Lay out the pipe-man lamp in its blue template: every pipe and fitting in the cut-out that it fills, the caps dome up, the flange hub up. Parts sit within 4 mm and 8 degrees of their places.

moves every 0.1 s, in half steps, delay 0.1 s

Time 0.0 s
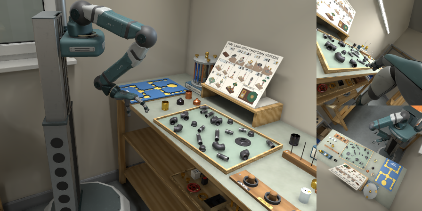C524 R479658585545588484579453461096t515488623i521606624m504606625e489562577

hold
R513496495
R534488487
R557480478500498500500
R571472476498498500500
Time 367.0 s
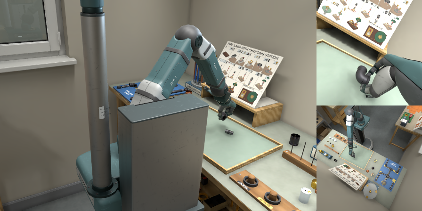C524 R586660585488596523588500547013t516527624i516566626m507545562e527549509

B551500500
B556500500
B560500500
B563500500
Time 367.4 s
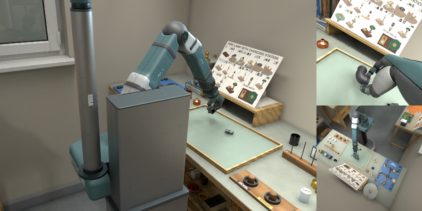C524 R575660605488596523588500547013t516527624i516566626m507545562e517549527

B566500500
B569500500
B572500500
B573500500
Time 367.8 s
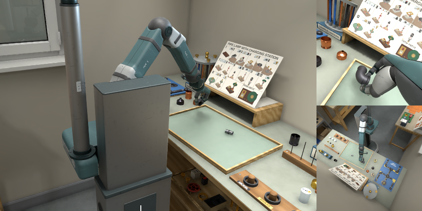C524 R561660630488597523588500547013t516527624i516566626m507545562e503549552

B575500500
B575500500
B575500500
B576500500
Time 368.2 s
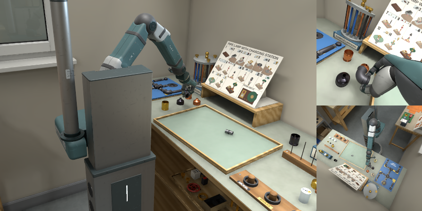C524 R546660658488597523588500547013t516527624i516566626m507545562e487549579

B576500500
B574500500
B573500500
B571500500
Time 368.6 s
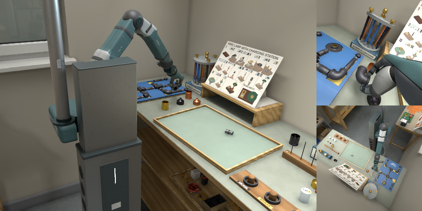C524 R530660686488597523588500547013t516527624i516566626m507545562e472549607

B569500500
B566500500
B563500500
B559500500
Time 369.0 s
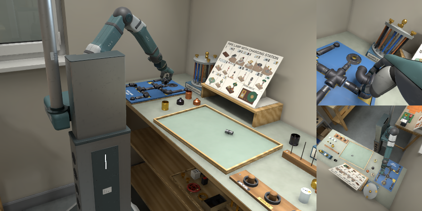C524 R516660711488597523588500547013t516527624i516566626m507545562e457549633

B555500500
B551500500
B547500500
B542500500
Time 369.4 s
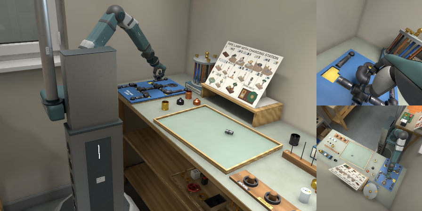C524 R504660731488597523588500547013t516527624i516566626m507545562e445549654

B536500501
B531500501
B525500500
Rt503518495 B520500500
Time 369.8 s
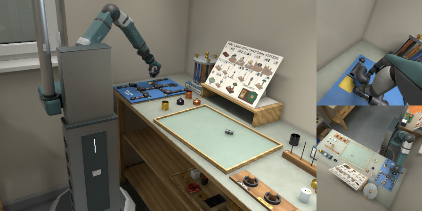C524 R497660744488597523588500547013t516527624i516566626m507545562e437549668

B514500500
B508500500
hold
hold
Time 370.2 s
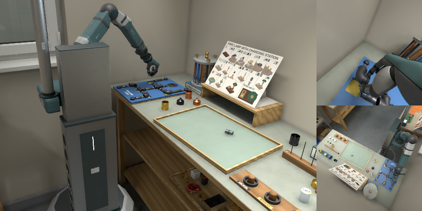C524 R494660749488597523588500547013t517527624i516566626m507545562e434549673

hold
hold
R492522497504502499500
R488544492506502498500
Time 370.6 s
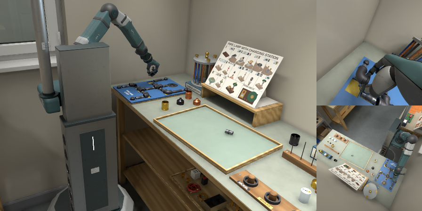C524 R494661748488596524588499547013t517527624i516566626m507545562e434549673

R490554495506502498500
R496548498
R500538500
R500526500
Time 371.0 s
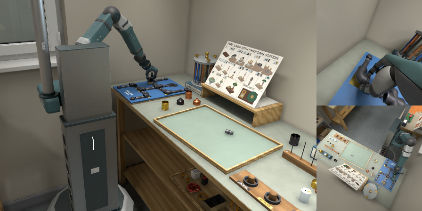C524 R493671747489596527589497546013t517527624i516566626m507545562e437553676

R500516500
hold
R504500499
R506498498
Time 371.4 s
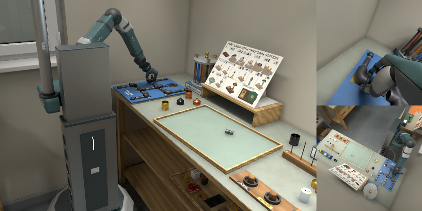C524 R493674747489596527589497546013t517527624i516566626m507545562e438556678

hold
R502500499
R502500499
hold
